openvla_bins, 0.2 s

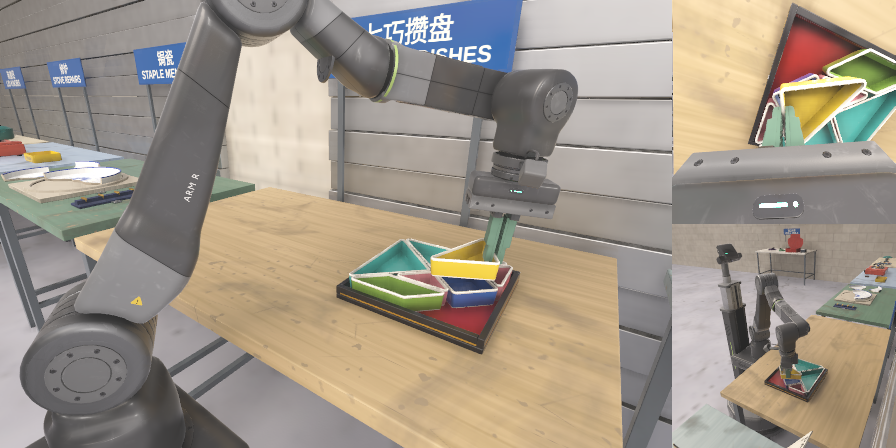R 242 46 543, -8 93 36, -98 -14 15, 4. Base. Camera 320, 0 -94 -34

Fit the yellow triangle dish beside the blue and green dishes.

123 132 117 128 155 138 0 128 128 128
